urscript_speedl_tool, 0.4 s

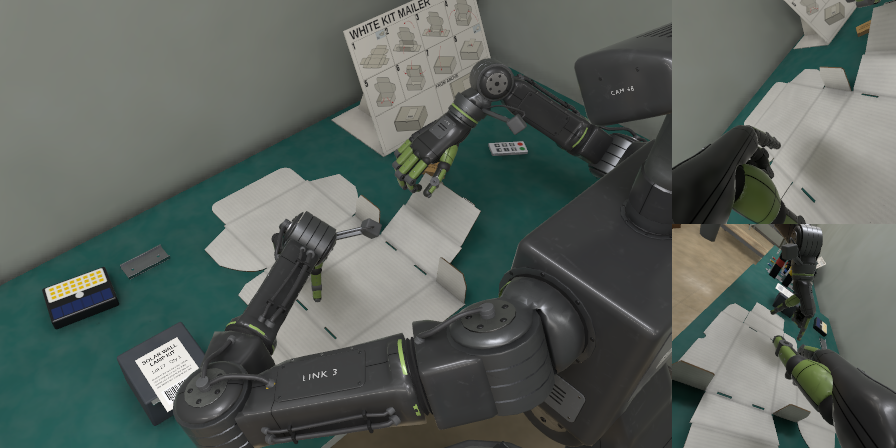R 178 823 906, -7 100 -5, -87 -8 -48, 0, tips 66 95 80, 23 81 105, 5 84 111, -13 78 106, -31 68 91. L -46 887 755, 2 100 1, 27 0 -96, 71, tips 15 12 123, 15 -105 124, 6 -44 75, -10 -40 66, -21 -39 60. Base. Camera 989, 0 71 70, 100 0 0

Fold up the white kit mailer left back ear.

speedl(in_tool([0.000, 0.000, 0.000, 0.00, 0.00, 0.00]), a=5) # right
rq_move(255) # right
set_thumb([0.000, 0.000, 0.000]) # right
set_index([0.000, 0.000, 0.000]) # right
set_middle([0.000, 0.000, 0.000]) # right
set_ring([0.000, 0.000, 0.000]) # right
set_little([0.000, 0.000, 0.000]) # right
speedl(in_tool([-0.037, -0.005, 0.018, -0.04, 0.02, -0.51]), a=5) # left
rq_move(135) # left
set_thumb([-0.001, -0.039, -0.003]) # left
set_index([0.001, 0.052, -0.028]) # left
set_middle([0.000, 0.000, 0.000]) # left
set_ring([0.000, 0.000, 0.000]) # left
set_little([0.000, 0.000, 0.000]) # left
set_base([0.000, 0.000, 0.000])
